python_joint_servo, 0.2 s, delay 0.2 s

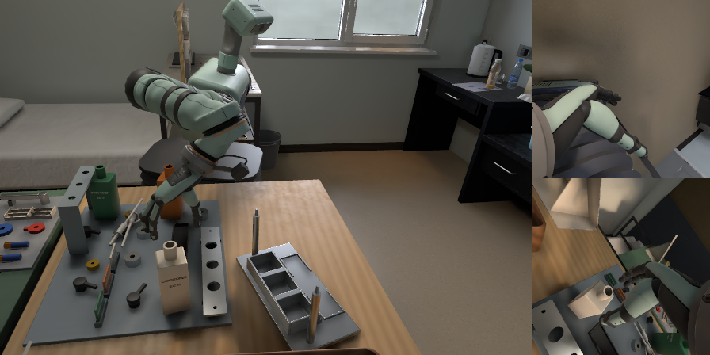R joints 79 140 -84 82 -142 125 -118, 115 -746 1061, 0 1 -100, -85 -53 -1, 64, tips 13 1 105, 18 77 106, 3 78 105. L joints -49 7 -2 104 106 -32 59, 145 240 595, 82 -57 -10, -7 -26 96, 81, tips 13 10 103, 18 -89 104, 3 -90 105. Torso joints 180. Base. Camera 310 -1288 1469, -6 88 -47, 99 9 4
right.servo_j([1.382, 2.438, -1.475, 1.440, -2.481, 2.188, -2.065])
right.gripper.move(0.064)
right.move_thumb(0.013, 0.001, 0.105)
right.move_index(0.018, 0.077, 0.106)
right.move_middle(0.003, 0.078, 0.105)
left.servo_j([-0.859, 0.123, -0.029, 1.818, 1.856, -0.566, 1.026])
left.gripper.move(0.081)
left.move_thumb(0.013, 0.010, 0.103)
left.move_index(0.018, -0.089, 0.104)
left.move_middle(0.003, -0.090, 0.105)
torso.move(0.180)
base.move(0.000, 0.000, 0.000)

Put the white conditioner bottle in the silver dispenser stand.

right.servo_j([1.380, 2.381, -1.572, 1.354, -2.419, 2.127, -1.952])
right.move_thumb(0.013, 0.001, 0.104)
right.move_index(0.018, 0.077, 0.105)
left.servo_j([-0.860, 0.123, -0.028, 1.819, 1.856, -0.566, 1.027])
